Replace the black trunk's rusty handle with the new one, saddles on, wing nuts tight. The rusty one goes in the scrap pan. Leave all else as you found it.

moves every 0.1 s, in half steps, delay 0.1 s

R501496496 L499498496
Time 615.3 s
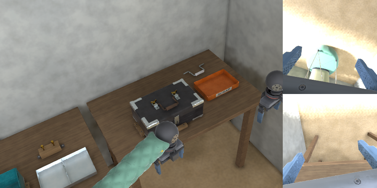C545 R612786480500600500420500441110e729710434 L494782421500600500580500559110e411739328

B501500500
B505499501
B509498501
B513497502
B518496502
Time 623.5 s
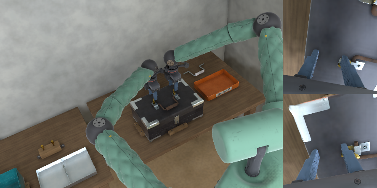C545 R505814571500600499545499411045e610699535 L474814556500600499545499411046e423742438

R482492445 L480494445
R523492450 L524492452
R555494480 L557492482
R562496513 L565494515500500500500
R541498540 L543498542
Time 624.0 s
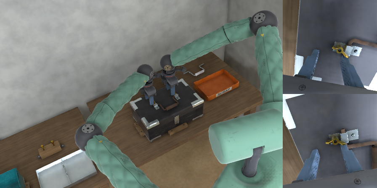C545 R505814562500600501545501411044e615697534 L474814547500600500545500411045e418741434

R505498553 L504500551
R463498531 L463498531
R438496503 L438498503
R443494468 L441496469
R468492447 L466494445
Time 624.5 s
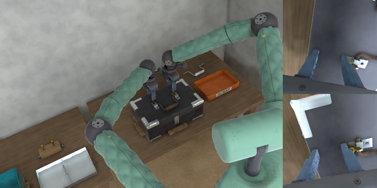C545 R502814570500600499545500411045e609698535 L472814555500600500545499411045e421742436

R512492449 L510492449
R546494466 L547492468
R561496503 L561494503
R554498535 L554496535
R516498549 L520498548
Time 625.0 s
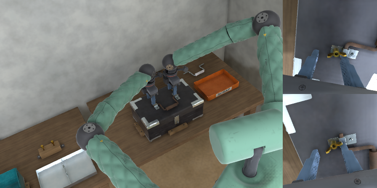C545 R509813564499600500545501411045e619698534 L478813548500600500545501411045e422742437

R477498544 L477500542
R446496514 L444498514
R434496481 L434498481
R458494454 L458494454
R496492443 L494492441
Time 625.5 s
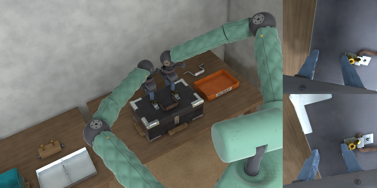C545 R500814568500600500545500411045e608697535 L470814553501600500545500411045e419742435

R536492460 L536492460
R561494487 L561494489
R557498523 L559496523
R534498546 L536498546
R490498546 L490500546
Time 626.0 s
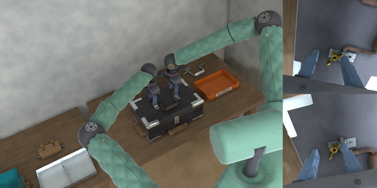C545 R510813565499600500545500411045e618698534 L480813550500600500545500411046e424742438

R454498528 L452498528
R438496493 L436496494
R447494461 L445496460
R482492445 L480494445
R521492450 L523494450e492498494
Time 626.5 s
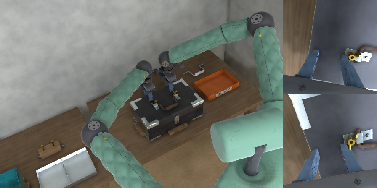C545 R499813566500600500545500411044e609696534 L469814551501600500545500411045e418742433

R553494481 L555494480
R563498511 L563494511
R545500525 L546502524
R519500522 L517502522
R500498508 L498498509
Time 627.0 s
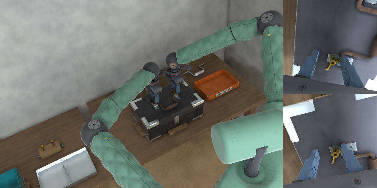C545 R511813566499600500545500411045e619697534 L481813550500600500545500411045e423741438

hold
hold
hold
hold
hold
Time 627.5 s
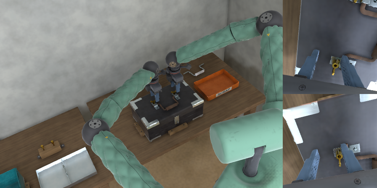C545 R511813566500600500545500411045e619697534 L481813551500600500545500411045e424741438

R500498500 L500500500
R500498500
hold
L501496498
hold
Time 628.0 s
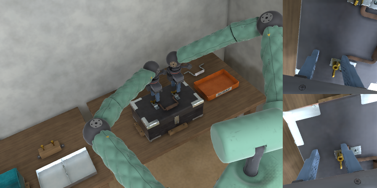C545 R511813567500600500545500411045e619697534 L481813551500600500545500411045e424741438

L501496498
R497496490500500500495 L497496488500500500495
R488496474 L488494472
R484494465500500500479 L482494466500500500479
R485492469 L485494471
